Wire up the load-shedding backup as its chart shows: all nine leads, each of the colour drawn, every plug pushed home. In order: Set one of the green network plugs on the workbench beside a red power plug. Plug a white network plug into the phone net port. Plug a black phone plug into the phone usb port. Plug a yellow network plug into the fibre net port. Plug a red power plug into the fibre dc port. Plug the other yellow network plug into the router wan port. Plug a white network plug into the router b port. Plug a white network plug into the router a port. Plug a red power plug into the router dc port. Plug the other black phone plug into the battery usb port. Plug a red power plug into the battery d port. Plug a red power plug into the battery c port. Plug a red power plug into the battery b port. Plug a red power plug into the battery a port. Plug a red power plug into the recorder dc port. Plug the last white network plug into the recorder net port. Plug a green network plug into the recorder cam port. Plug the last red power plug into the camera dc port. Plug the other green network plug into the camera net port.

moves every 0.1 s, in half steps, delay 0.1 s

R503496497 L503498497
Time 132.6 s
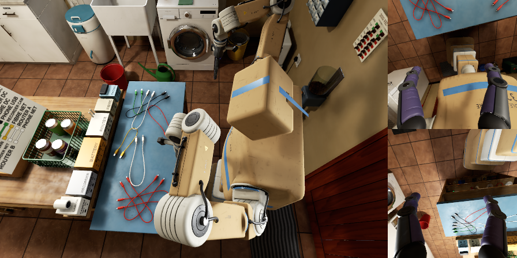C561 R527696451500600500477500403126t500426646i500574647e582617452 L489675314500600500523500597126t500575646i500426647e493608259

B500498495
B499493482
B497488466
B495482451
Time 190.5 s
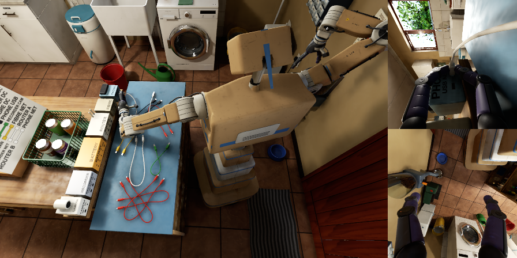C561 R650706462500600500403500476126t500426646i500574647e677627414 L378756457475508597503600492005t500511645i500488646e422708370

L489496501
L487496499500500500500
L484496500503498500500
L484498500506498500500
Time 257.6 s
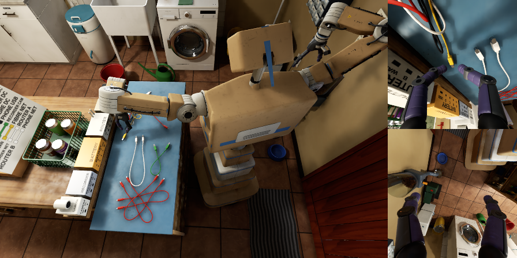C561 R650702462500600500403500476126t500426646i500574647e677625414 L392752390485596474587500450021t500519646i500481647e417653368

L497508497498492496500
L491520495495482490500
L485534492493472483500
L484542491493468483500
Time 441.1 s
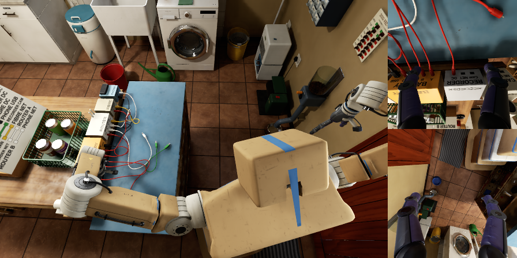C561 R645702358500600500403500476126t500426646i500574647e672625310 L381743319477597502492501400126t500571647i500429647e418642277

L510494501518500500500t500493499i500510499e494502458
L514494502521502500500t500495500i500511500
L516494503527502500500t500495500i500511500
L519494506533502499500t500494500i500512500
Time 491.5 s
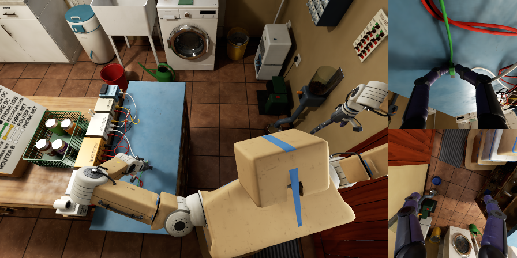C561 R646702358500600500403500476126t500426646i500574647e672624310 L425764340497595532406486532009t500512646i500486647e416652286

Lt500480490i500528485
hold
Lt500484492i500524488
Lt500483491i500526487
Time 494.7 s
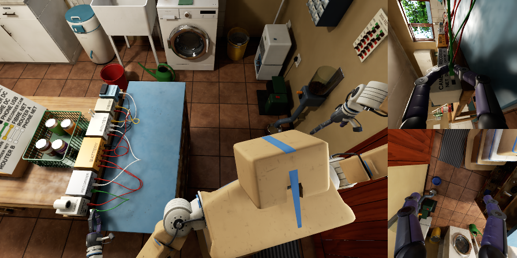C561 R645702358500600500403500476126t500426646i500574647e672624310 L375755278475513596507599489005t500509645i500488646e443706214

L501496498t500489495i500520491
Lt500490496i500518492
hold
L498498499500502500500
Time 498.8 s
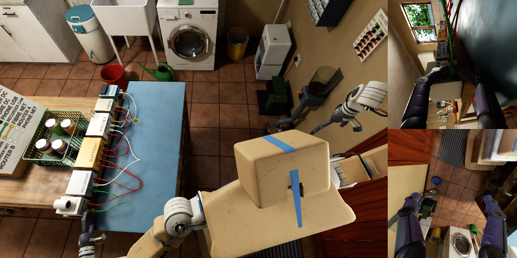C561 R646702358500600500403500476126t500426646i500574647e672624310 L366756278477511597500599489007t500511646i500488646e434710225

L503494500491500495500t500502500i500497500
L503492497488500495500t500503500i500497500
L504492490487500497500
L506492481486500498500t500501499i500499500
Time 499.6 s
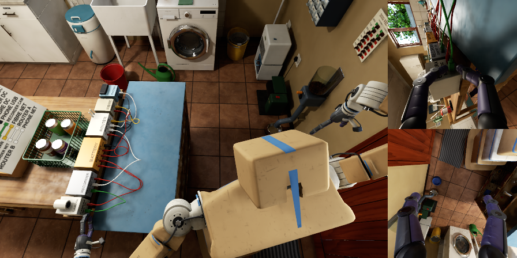C561 R645702358500600500403500476126t500426646i500574647e672624310 L368754272478535591503593464015t500516646i500484646e437696214

L515472495464502508500e511424472
L517470496461502508500
L521466494458502508500
L528462495454500507500t500504500i500496500
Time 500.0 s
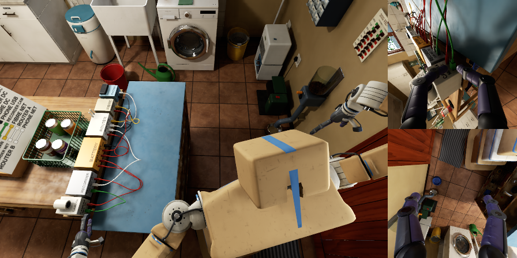C561 R645702358500600500403500476126t500426646i500574647e672624310 L371749270476557578497580440017t500517646i500484646e439680208

L548452503447500506500
L571442507441502504500t500506500i500494500
L590438504448502502500t500509500i500490500
L592444501463500502500t500506500i500494500
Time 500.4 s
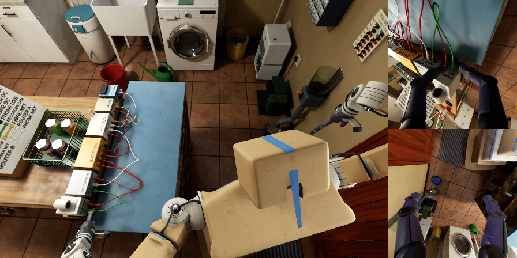C561 R645702358500600500403500476126t500426646i500574647e672624311 L383739270473582550494550414027t500522646i500479646e442656208

L575456499479500500500t500512500i500487500
L548474503491502498500e526512480
L533482499494502498500e515592455
L528482498496500499500i500497500e512594460
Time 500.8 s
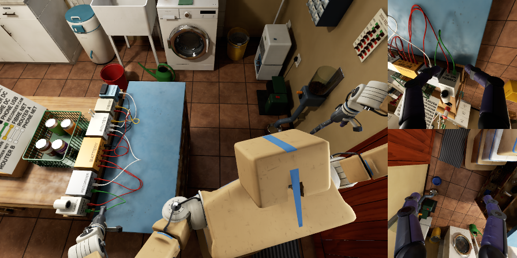C561 R646703358500600500403500476126t500426646i500574647e672624310 L397732270472589537494537407051t500535646i500467646e449645207

L530480497496500499500t500503500i500496500e508554478
L533482499493500499500t500503500e502524491
L526484501e500514497
L513492501e500506500
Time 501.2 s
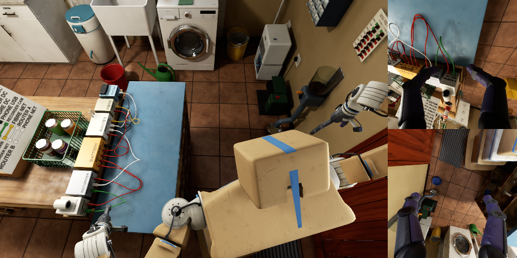C561 R645702358500600500403500476126t500426646i500574647e672624310 L403728269472590533493533406058t500538646i500463646e452658201

Le496502502
hold
L500498500
hold
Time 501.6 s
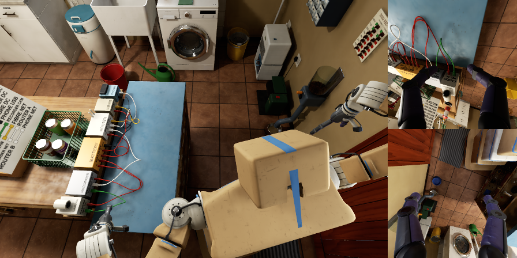C561 R645702358500600500403500476126t500426646i500574647e672624310 L404727269472590533494533406059t500538646i500462646e452659201

hold
hold
hold
hold
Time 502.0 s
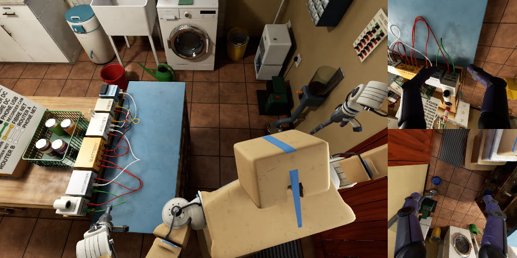C561 R645702358500600500403500476126t500426646i500574647e672624310 L404727269472590533494533406059t500538646i500462646e452659201

hold
hold
hold
hold
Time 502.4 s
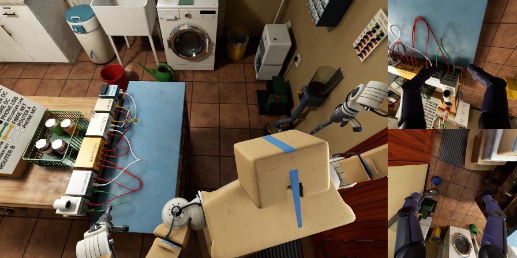C561 R645702358500600500403500476126t500426646i500574647e672624310 L404727269472590533494533406059t500538646i500462646e452659201

done
